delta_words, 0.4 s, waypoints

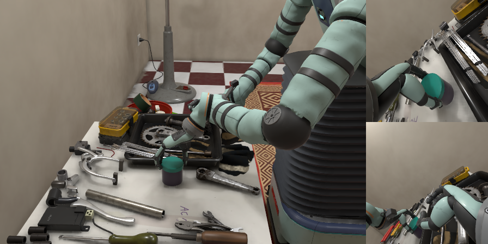R 54 473 973, -25 0 -97, -97 0 25, 12, tips 14 22 90, 15 57 91, 6 36 62. L -32 551 794, -4 100 -2, 97 4 23, 62, tips 13 -3 105, 18 -79 107, 4 -76 106. Camera 969, 0 46 89, 100 0 0

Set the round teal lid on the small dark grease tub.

R right 1 down 1 away 1 close 1t501500500i500500500m500500499 L left 2 ccw 3 tipright 1 close 15t500487500i499502501m500507500
